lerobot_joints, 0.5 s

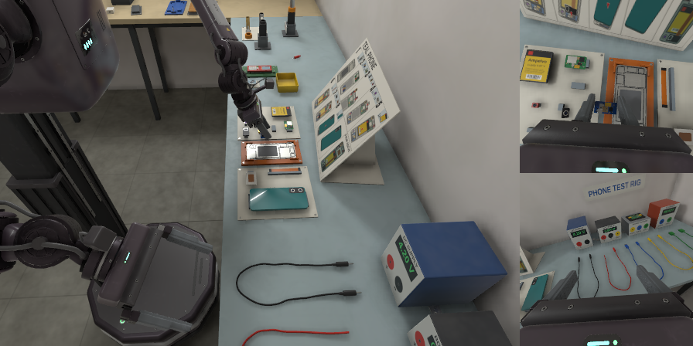R joints 1 102 -93 139 74 -22 -117, 322 -384 222, 88 -15 -46, -20 -98 -7, 110. L joints 68 52 -111 106 -30 -42 -54, 477 204 48, 48 0 -88, 1 -100 1, 41. Torso joints 816. Base. Camera 412 -585 681, 4 69 -73, 100 -5 0
{"right_j1.pos": 1.5, "right_j2.pos": 102.1, "right_j3.pos": -92.7, "right_j4.pos": 139.4, "right_j5.pos": 73.5, "right_j6.pos": -21.9, "right_j7.pos": -117.2, "right_grip.pos": 100, "left_j1.pos": 68.3, "left_j2.pos": 52.4, "left_j3.pos": -111.4, "left_j4.pos": 105.7, "left_j5.pos": -29.6, "left_j6.pos": -42.1, "left_j7.pos": -54.4, "left_grip.pos": 37, "t1.pos": 816.0, "forward.pos": 0.0, "left.pos": 0.0, "turn_left.pos": 0.0}

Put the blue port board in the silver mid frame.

{"right_j1.pos": 1.5, "right_j2.pos": 102.1, "right_j3.pos": -92.7, "right_j4.pos": 139.5, "right_j5.pos": 73.5, "right_j6.pos": -21.9, "right_j7.pos": -117.2, "right_grip.pos": 100, "left_j1.pos": 64.3, "left_j2.pos": 43.8, "left_j3.pos": -111.6, "left_j4.pos": 107.6, "left_j5.pos": -31.9, "left_j6.pos": -51.3, "left_j7.pos": -46.6, "left_grip.pos": 35, "t1.pos": 815.5, "forward.pos": 0.0, "left.pos": 0.0, "turn_left.pos": 0.0}
